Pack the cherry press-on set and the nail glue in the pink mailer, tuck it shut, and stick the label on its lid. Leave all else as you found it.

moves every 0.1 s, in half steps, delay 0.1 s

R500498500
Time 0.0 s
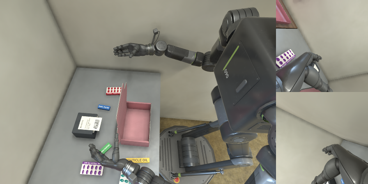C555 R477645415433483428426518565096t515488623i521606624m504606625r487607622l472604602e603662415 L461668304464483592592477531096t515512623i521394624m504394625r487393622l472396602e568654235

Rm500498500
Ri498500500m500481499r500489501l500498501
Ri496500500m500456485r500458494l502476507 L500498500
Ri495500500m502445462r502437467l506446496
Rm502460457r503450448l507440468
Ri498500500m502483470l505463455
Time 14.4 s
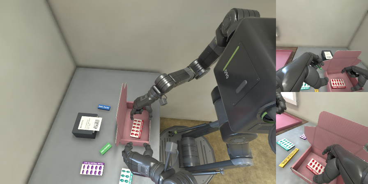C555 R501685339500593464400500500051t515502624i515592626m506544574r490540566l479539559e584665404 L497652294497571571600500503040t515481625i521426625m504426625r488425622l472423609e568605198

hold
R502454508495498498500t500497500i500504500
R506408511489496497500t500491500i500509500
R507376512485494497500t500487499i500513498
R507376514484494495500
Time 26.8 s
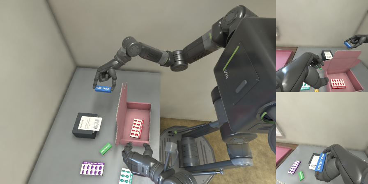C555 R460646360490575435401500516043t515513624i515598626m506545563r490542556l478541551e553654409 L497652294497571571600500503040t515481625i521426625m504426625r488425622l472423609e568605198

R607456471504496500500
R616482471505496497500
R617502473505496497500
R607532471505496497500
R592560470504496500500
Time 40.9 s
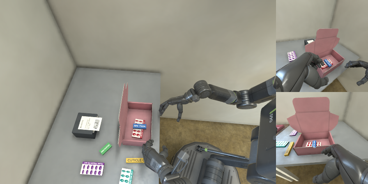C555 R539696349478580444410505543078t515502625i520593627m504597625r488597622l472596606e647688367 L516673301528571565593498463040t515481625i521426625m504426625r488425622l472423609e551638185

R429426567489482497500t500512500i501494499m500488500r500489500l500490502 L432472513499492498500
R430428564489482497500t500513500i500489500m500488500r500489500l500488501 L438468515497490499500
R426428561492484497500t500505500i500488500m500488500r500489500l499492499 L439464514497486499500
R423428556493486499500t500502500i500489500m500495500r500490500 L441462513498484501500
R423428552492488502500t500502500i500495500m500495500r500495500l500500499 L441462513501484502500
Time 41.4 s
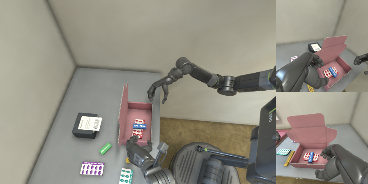C555 R522678364490575435405511528048t515516625i521580625m504579625r488580622l473579610e622677383 L500666304524571566595495470040t515481625i521426625m504426625r488425622l472423609e545641193

R421428548493490504500i500496500m500496500r500496500l500498500 L441460513501482502500
R419430545494492505500m500499500l500498500 L443460512501480502500
R415432540497492506500t501510498i500493499m500497499e422412523 L443458512500478504500
R412436539498496510500t500501500i500499500m500499500e426406518 L443460512500478504500
R409440537499498512500i500501500 L445464511500478504500
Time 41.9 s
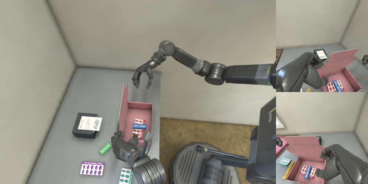C555 R501662374494571430402510519035t515523624i521571625m504574625r488575622l472577609e601658389 L485657307512571569599497486040t515481625i521426625m504426625r488425622l472423609e539643201

R408450532501500515500 L449472511502478504500
R426484523502502512500 L465500507502484504500
R449516515503502510500 L484524504
R475526509 L498528501
hold
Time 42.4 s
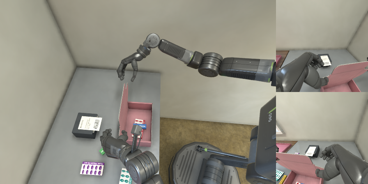C555 R483657380488571430402501518039t515520625i521574625m504574625r488575622l472577609e586639387 L475657309502571571600499498040t515481625i521426625m504426625r488425622l472423609e536646208

hold
hold
hold
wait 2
R506498499 L504496500
hold
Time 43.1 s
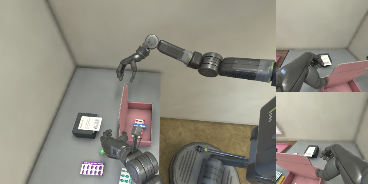C555 R482657380487571431402500518039t515520625i521574625m504574625r488575622l472577609e585639386 L475658309502571571600499498040t515481625i521426625m504426625r488425622l472423609e536646208

hold
hold
R511494499498498501500 L514496497498496501500
R516494496 L526494493
R515494499 L524494494499496503500
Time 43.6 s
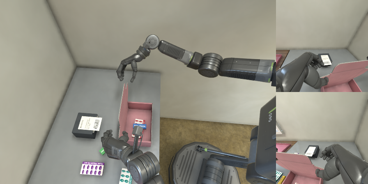C555 R483657380487571430402500518039t515520625i521574625m504574625r488575622l472577609e586640386 L476657308500571570600500500040t515481625i521426625m504426625r488425622l472423609e536646207

R509496500
hold
hold
hold
R504524498t500506500i500496500m500495500r500494500l500494500 L505524504t500494500i500504500m500505500r500505500l500505500
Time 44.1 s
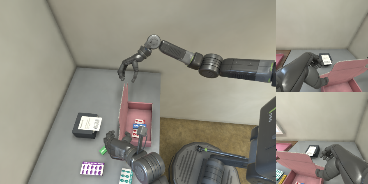C555 R484657380487571430402500518039t515520625i521574625m504574625r488575622l472577609e587641387 L478657308499571570600500501040t515481625i521426625m504426625r488425622l472423609e537647206

R503550496500498500500 L505550506502502499500
R504568495i500496500m500495500r500494500l500495500 L505566506501500497500t500494500i500504500m500505500r500505500l500505500
R501556497500500500500t500505500i500496500m500495500r500494500l500495500 L503558505t500495500i500504500m500505500r500505500l500505500e512520501
R503544496500502500500t500505500i500496500m500495500r500494500l500495500 L505544504500498500500t500496500i500504500m500505500r500505500l500505500
R504530498500504500500t500505500i500496500m500495500r500494499l500495500 L505528502t500495500i500504500m500505500r500505500l500505500
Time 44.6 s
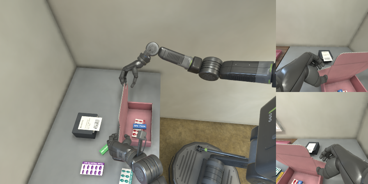C555 R484669379488571430401501517025t515527625i521568625m504567625r488566622l472569609e587645385 L479669309500571571600499501026t515473625i521431625m504433626r488432622l472430609e540651206

Rt500505500i500496500m500495500r500494499l500495500 L505512502500498500500t500495500i500504500m500505500r500505500l500505500
Rt500505500i500496500m500495500r500494500l500495500 Lt500495500i500504500m500505500r500505500l500505500
R504498500t500505500i500496500m500495500l500495500 Lt500495500i500504500m500506500r500505500l500505500
Rt500505500i500495500m500495500r500495500l501495500 Lt500495500i500505500m500506500r500505500l500505500
R504498500500502500500t500505500i500495500m500495500r500494500l501495500 L503498501500498500500t500495500i500505500m500506500r500506500l500505500
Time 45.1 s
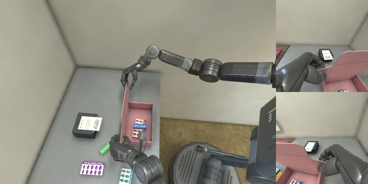C555 R485672379487571430402500518011t515535625i521562625m504559625r488558622l472561609e588647384 L479672309499571571600499502011t515466625i521438625m504441626r488440622l472438609e541652206

R503498501500506500500t500505500i500495500m500495500r500494500l500495500 L504498500500492500500t500495500i500505500m500506500r500506500l500505500
R507498501500520500500t500502500i500495500m500494500r500499500l500495500 L507498501500480500500t500495500i500505500m500506500r500506500l500505500
R511498499500532500500t500501499i500495500 L513498502500468500500t500500499i500505500m500501499r500501499l500505500
R514500497500540500500i500495500m500499499 L515498503498462501500t500500499i500505500
R516498496500540500500t500507498i500499499m500498498r500498499l500496500e546548505 L516498505499460503500t500495499i500503500m500502499r500502499l501503500
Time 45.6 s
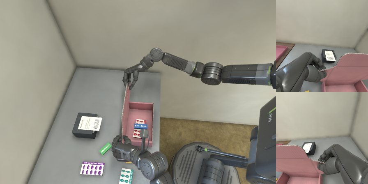C555 R485672379477571433406500533002t515536625i521554626m504553626r487555623l472554609e593653384 L480672309489571570599499516003t515464625i521446626m504446626r487445622l472446609e542656209

R516498496499540503500t501514496i500497498m500497498r500497499e548540513 L516498505501458502500t501488498i500502499m500505499r500502499l501504500
R517498493499540503500t502520494i499495497m500495498r500495498e544530515 L517498507501458502500t502482495i500504497m500506498r501503499
R518500491499542503500t503520493i499494497m501493497e538528507 L519500506501458502500t503479492i499506496m501508496r501505498
R518500491498542501500r501494497e529528494 L520500508501458502500i499506497m501508496
R515500490497542504500e522528486 L518500509501458502500t503482493
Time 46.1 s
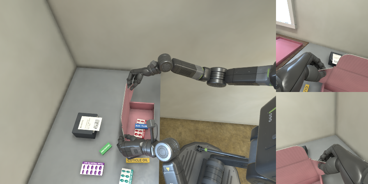C555 R488672378455571445422499562000t515539625i520552624m504554626r487556623l472550609e603663387 L482672309465570562588501548000t515460625i521448624m504446626r487443622l473450609e544665220

R514500488497542504500m500493497e516524483 L516498510502458504500
R514500488497540504500r501495498e511520483 L515498510502458504500
R515500485497540504500e506516481 L517500511502458504500
R518500482497542504500e503516480 L522500516502458504500
R518500479498540505500e502514478 L524500519503460505500
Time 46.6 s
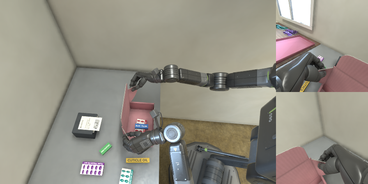C555 R491672376437568463447497585000t515539624i520552624m504553626r487555622l472550609e608668383 L485672311444568548567502575000t515460625i520448624m504446626r487444622l473451609e546672236

R514500484497526504500e501510484 L517500516502474504500
R506498490497512504500e498504492 L509498509501488502500
Rt502517494i500492497r500498499e498500496
hold
hold
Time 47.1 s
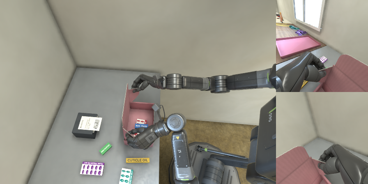C555 R492672374430566472461497592000t515540624i521553624m504553626r487554621l472550609e608670380 L487672313436567539554503584000t515460625i520447625m504447626r487446621l473451609e548674246

R504498491t501509497i500496498m500496498r500499500 L505498506501500502500t501491497i500504498m500504498r500501500
R508498485499500503500t500500499i499500500m500499500r501500500e504500507 L511498512502500504500t500501500i500501500m500501500r500499500
R511498478t500499500i500501500m500501500r500501500l500501500e506498511 L514500518502500504500i500499500m500499500l500499500
R511500478500498504500t500498500i500501500m500502500r500502500l500502500e507498512 L515500519500500504500t500502500i500499500m500498500r500498500l500498500
R510500477t500497500i500500499m500502499r500503500l500503500 L516500521500502504500t500502500i500499500m500498500r500497500l500497500
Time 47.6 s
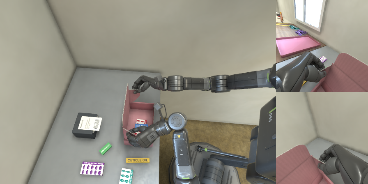C555 R494672371429565473461496592002t515539624i521557625m504555626r488554621l472550609e609670381 L489672315435565539554504584002t515461625i521444625m504445626r487445621l473450609e548674247

R509500477500498504500t500497500i500500499m500502500r500503500l500504500 L514500522500502504500t500503500i500500499m500498500r500496500l500496500
R508500476t500495500i500503499m500506499r500505500l500507500 L511500521t500506500i500497499m500493499r500495500l500493500
R506500477500500504500i500502499l500509500 L508500520502500504500i500497499m500495499l500490500
R504500482i500501499m500503500r500503500l500508500 L508500516t500503500i500498499
Rl500505500 Ll500495500
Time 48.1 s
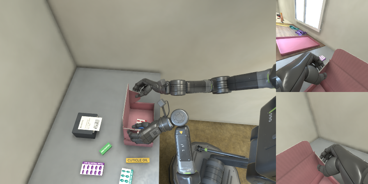C555 R495672367427563473461495592015t515534624i521567626m504561625r487560621l472560609e610672380 L491672319433563539553505584016t515467625i521434626m504439625r487439621l473440609e549675251

Ri500495499 Li500504499m500501500
Ri500494499 Li500505499
Ri500493499m501499500 Li500506499
Ri500493499 Li500507499
Ri500492499 Li500508499
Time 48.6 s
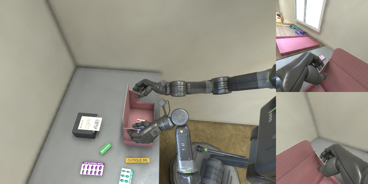C555 R495672367427562473462494592016t515533624i521567626m504561626r487561621l472563609e611672380 L491672319432563539553505584017t515467625i521433626m504439626r487439621l473437609e550675252

Ri500492498 Li500508498
hold
Ri500493498 Li500507498
hold
Rt500501500i500496499m500498500l500499500 Lt500498500i500504499m500502500r500501500l500501500e505504502
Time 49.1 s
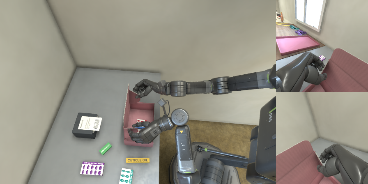C555 R495673367427562473462494592014t515533624i521564625m504561626r487561621l472563609e611672380 L491673319432563539553505584015t515467625i521436625m504439625r487439621l473437609e550675252

R503498494t500505500i500499500m500494500r500496500l500495500 L505498502t500494500i500501500m500505500r500505500l500505500
R508500494i500499500 L509500500i500499500m500505500e517512502
R511502494t500505500i500499500m500494500r500496500l500495500 L511502499498502501500t500494500m500506500r500505500l500505500e522514502
R509504495501498502500t500505500m500499499r500495500l500495500 L512504501499502503500t500495500m500501500r500505500l500505500e525516500
R518510495501498506500t500501499i500497499m500497498l500497500 L518510500500502509500m500502499r500501500l500502500e532520497
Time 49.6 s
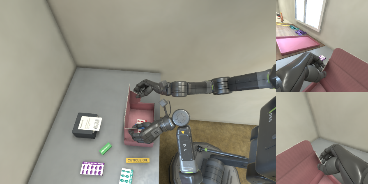C555 R497673366427562473462494592008t515538625i521565626m504557627r487557621l472557609e611673380 L493673319432563539554506584008t515462625i521434625m504443627r487445622l473443609e552677252

R529518494500498513500t500507497i500494498m500495497 L531518499501502515500t501492497i500505499m500504498l500499500e547530491
R540526495500500518500t500508497i500492498m500494498 L542526498501502520500t501487494i500509498m500507497e552532484
R544528493501500520500t500508497m500494498 L545528499501502520500t501484492i500511497m501508496l500499500e543524479
R545534492504498516500t501508497i499492498 L546532498499502516500t501487494m501509496e535516477
R545540492507496512500t501508497i499491498m500493497 L546538498498504513500e531514477
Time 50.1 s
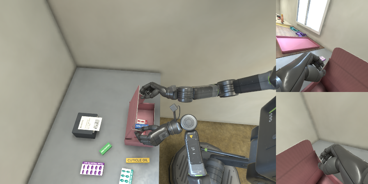C555 R504677366419553474463488592004t515541623i522565626m504557626r487553621l472555609e622678379 L500677318425553539553512584002t516456623i521435625m504442627r487445621l472443609e562683250

R544546493508494507500t501509497 L544546497493504508500t500489495m500510495e538516478
R538550496508492503500t500509497i500490497 L540550495491506505500i499510497e547520478
R533552498509492500500t500510496m501494497 L536552495491508500500m501508496e545516479
R530556500508494498500t500511495i499489496 L531554495492508497500
R521542500507496496500t500513495 L520540496494506497500
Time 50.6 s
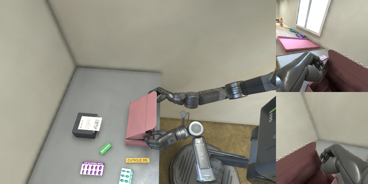C555 R513687366417551475460480590001t516542623i521563625m504554625r487553621l472555609e636682379 L509688317423551539554520582001t516456623i521437625m504444625r487445621l472443609e571686244

R511524499i499490497 L511524499
Rt499512495i500491498 L503508501497502499500
hold
R499502498499498498500
hold
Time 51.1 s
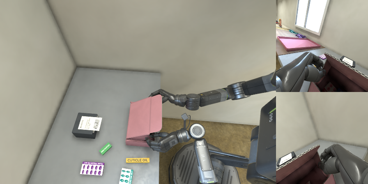C555 R516692366418552475460479589000t516543623i521562625m504554625r487553621l472555609e639683379 L511692316424552538555522580000t516456623i521437624m504444625r487445621l472443609e573687242

R498502496
Lt499493497i500505499m500504498
L499500503t500498500i500501500m500501500
L499498503t500501500i500499500m500499500r500499500l500499500
Lt500501500i500499500m500498500r500498500l500498500
Lt500502500i500499500m500498500r500497500l500497500
Lt500503500i500498500m500497500r500497500l500497500
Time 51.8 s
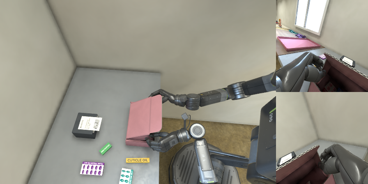C555 R516691366418552475460479589000t516543623i521562625m504554625r487553621l472555609e639683379 L511691316424552539556522580004t516458623i521435625m504442626r487444621l472442609e573687242

L507498501t499511501i500493500m500492500r500491500l500493500
L533492498t499518501i500486500m500488499r500489500l500486500
Rt498512495 L553488488501504497500t499522501i500479500m500484500r500486500l500486501
L546488471503512492500t499521500i500475498m500481499r500484500l499482500e533506456
L516490453504522486500t500520500i500482500m500483500r500480500l500482499e525498423
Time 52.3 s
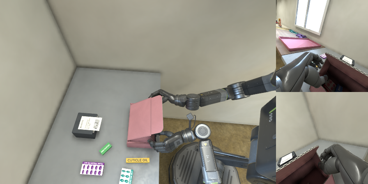C555 R516692366418552475459479589000t516543623i521561625m504554625r487553621l472555609e639683379 L518690315425553540557521579043t515478624i521415625m504426625r487429622l472426610e576688242

L485492440505530484500t500519500i500487500m500482500r500483501l501482497e502482395
R498502501 L465494437506536481500t500515500i500496501m500487500r500484500l501488497e474462378
L458494441508536480500i500499501l500493497e457446376
L457492448507536478500i500502501
L458490463504536478500i500503500
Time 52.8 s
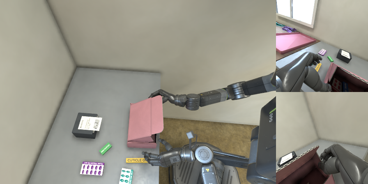C555 R515692365418552475459479589000t516543623i521561625m504554625r487553621l472555609e639683379 L514689302447560560578507562086t515502624i521398625m504404625r487404622l473405607e575682217

L458488477502536474500i500502500
L459488490501534472500i500503499
L460486501499532471500
L458486511496532471500i500502500
L458484520496532471500e431442493
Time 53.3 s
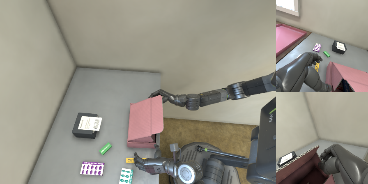C555 R515692365418552475459479589000t516543623i521561625m504554625r487553621l472555609e639683379 L505686299480567571592488537084t515503624i521403625m504403625r487403622l473406607e562666200

L458488524498532470500
L459490526499532469500
L458492527499532469500
L457494529502532470500
L457500534503532471500
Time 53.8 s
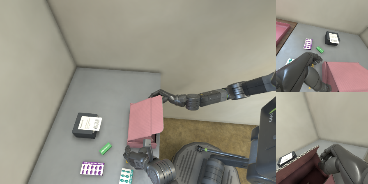C555 R515692365418552475459479589000t516543623i521561625m504554625r487553621l472555609e639683379 L496684304517569571593465513084t515503624i521404626m504403625r487403622l473406607e547655202

L455502539505532470500
Rt497512495m500495498 L456502546507530471500
L462502552510530472500
L465502559517530476500
L475506565518528479500
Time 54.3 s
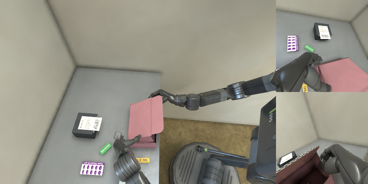C555 R515692365418552475459479589000t515543623i521560625m504554625r487553621l472555609e639683379 L487684314550556566581443487084t515503624i521404626m504403625r487403622l473406607e536654217

L493520569517522484500
L507528562512516489500
L511522537
hold
hold
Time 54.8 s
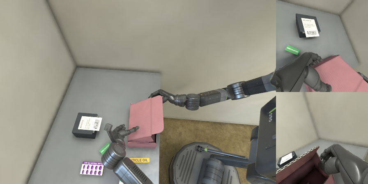C555 R515692366419552475459479589000t515542623i521560625m504554625r487553621l472555609e639683379 L486688327565542563571438468084t515503624i521404626m504403625r487403622l473406607e532656236

hold
L500498500
hold
Rt498508497i500495498m500497499 L504500500499500503500
R501500502t500502500i500499500m500499500 L514506497499496512500
R501498502t500499500i500501500m500501500r500501500l500501500 L524510494501492520500
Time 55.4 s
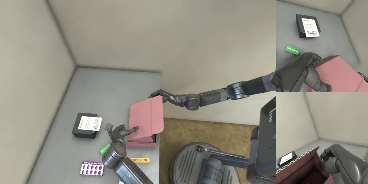C555 R515692366419552475459479589000t515542623i521560625m504554625r487553621l472555609e639683379 L487688327564544563572438469084t515503624i521404626m504403625r487403622l473406607e532656235

Rt500499500i500502500m500502500r500502500l500502500 L529510494502492526500
Rt499498500i500502500m500503500r500503500l500503500 L525506496503496523500
R500498500t499498500i500503500m500503500r500503500l500503500 L515502499501498515500
R507496501t500491500i500507500m500509500r500508500l500509500
R530492500t500486501i500511501m500512500r500514500l500514500e523498513
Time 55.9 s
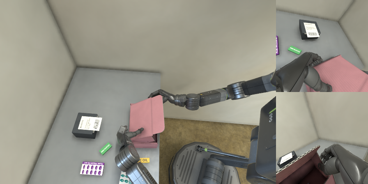C555 R515692365419553475459479589007t515539624i521564625m504558625r487557621l472559609e639683379 L491690326553552567583452472085t517504624i521404626m504403625r487403622l473406607e537660227

R554488499i500508501e546496519 L505502502499500503500
R574486495500498500500t500492500i500503500l501506500 L512506501499500516500t497498500
R585484485500492500500i500498500 L516510501500500530500t497497501
R595482470498482496500t500498500i500497500e581478539 L520512499502500538500
R595480453497472495500i500497500e577468548 L518514500503500539500t496496501
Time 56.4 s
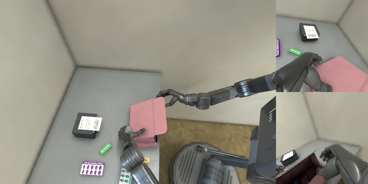C555 R530689364420553472456479587030t515525624i521572625m504569625r487570621l473572609e650682383 L492692326546558567588462472086t517505624i521404626m504403625r487403622l473406607e538661224

R583480430499468494500e558470542 L516516501503500539500t496496500
R562482411499470494500e529482521 L513518500502500538500t495496500
R533480395496472493500 L512520501500500538500
R508482390496476493500 L509520500501500536500t495496500
R483484387498478492500 L504512500501500524500
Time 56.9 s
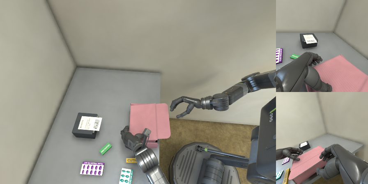C555 R546685343432556453436484575030t515524624i521569625m504569625r487570621l473572609e661677389 L495695326527569567595491471085t516503624i521404626m504403625r487403622l473406607e544664219

R466490392498482492500e419530457
R448500401498482492500
R447514420498486492500
R461530451
R482544478501496497500 L498504501t496497500
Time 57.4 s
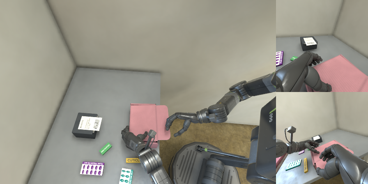C555 R537685319442559444425489565030t515524624i521569625m504569625r487570621l473572609e643683379 L495696326522570568596498471084t515502624i521404626m504403625r487403622l473406607e547666217

R498550496501498502500e515504494
R503548501499500507500e525504496
R502546504498500514500e537508485 Lt497499500
R499546503500500521500e544512472 Lt501501500
R495544503501500524500l498501500e543516462 Lt503502500
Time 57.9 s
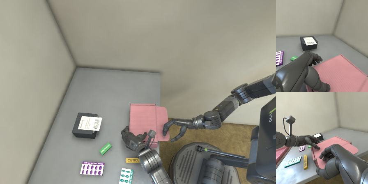C555 R536696318440556443425485564030t515524624i521569625m504569625r488570621l475571609e646685375 L495697326522570568596498471082t512500624i521404626m504403625r487403622l473406607e547667218

R488544502501500524500l497502500e535516450 Lt503503500
R478536500500500522500l497502500e525518440
R476528501500500521500r499501501l497501500e518514439 Lt501502500
R483520502r499502502
R496510502499500503500 Ll500498499
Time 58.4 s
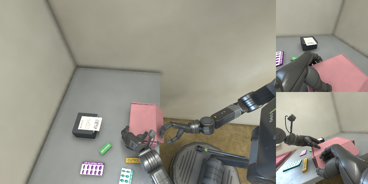C555 R532702318430544444430469564030t515524624i521569625m504569625r488568620l473571609e653689364 L495696326521570568596498472085t516503624i521404626m504403625r487403622l473405607e547667218

R519500501497500490500r498504502l498502500 Lt499500500m500501500l500497499
R541494501498500488500r498504502 L499500503500500496500l499497499
R565490500499500494500 L495494503498500483500l499496498
R572480500498500501500r499503501l501499500e566490510 L492486502499500471500t499500500m500502501l499499499
R555450501498500501500l502499500e538488525 L489480501498500465500m500503501
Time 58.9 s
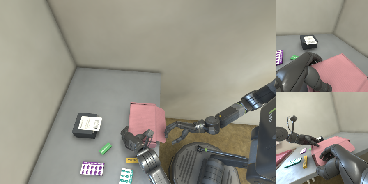C555 R541702318432547444428472564030t515524624i521569625m504569625r487571623l471573609e658688366 L495696326526569567595492471085t515503624i521404626m504402625r487403622l473403606e546666218

R523416501497500495500r500500499e488488547 L489482501499500464500
R496396502499500485500r501498499e442490553 L486484503498500462500m500501500
R485404501500500482500e426492543 L486488503498500462500m500499500
R488440499500498487500e445494524 L483488502497500463500
L485490501498500465500
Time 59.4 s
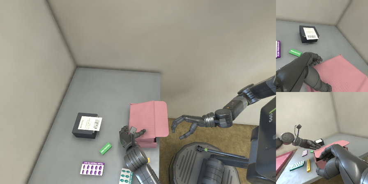C555 R544683318435552444427479565030t515524624i521569625m504569625r487570622l473572609e655685374 L492692326546559567589463472084t515503625i521404626m504404626r487403622l473406607e539661222

R503496501 L485488501498500465500
L489490501499500469500m500500499
L492492502499500480500
hold
hold
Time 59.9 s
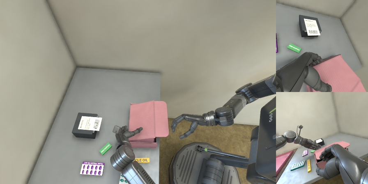C555 R544681318436553444426480564030t515524624i521569625m504569625r487570622l473572609e652685376 L490690326559547566577443472084t515503625i521404626m504404625r487403622l473406607e535658229

hold
R486502503 L497498499500498491500
R471506506 L493498499500498482500
R468516508501498502500 L492498502501498484500
R476528506501498506500
R484536504500500509500
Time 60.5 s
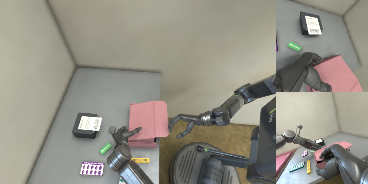C555 R540683318437553443426480564029t515524624i521569625m504568625r487570622l473572609e650685375 L489690326561542567573437473084t515503625i521404626m504404625r487403622l473406607e534658231

R485542501500500509500m500503501 L504498500l500498499
R482542500500500509500m500504501e509508477 Ll499498499
R478540500501500511500m500505501r500501500e503508476 Lr499503501l499497499
R471532501500500513500m500506502 Lr499505501
R465520502500500513500m500507502r500502500 Ll499497499
